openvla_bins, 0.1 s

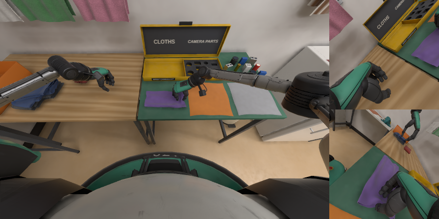R 82 -67 675, -3 50 86, -100 -6 0, 21, tips 15 12 125, 21 48 125, 4 47 125, -13 47 122, -28 49 110. L -289 -122 576, -1 50 87, -26 83 -49, 27, tips 15 -26 124, 21 -67 126, 4 -67 125, -13 -68 122, -27 -70 109. Base. Head 0 57. Camera 567, 0 -50 -87

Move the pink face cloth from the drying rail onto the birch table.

128 128 128 128 128 128 0 129 137 125 127 123 126 128 125 126 128 128 128 128 128 128 128 128 128 128 128 128 70 128 128 128 128 128 128 128 128 128 128 128 128 128 128 128 128 128 128 128 128
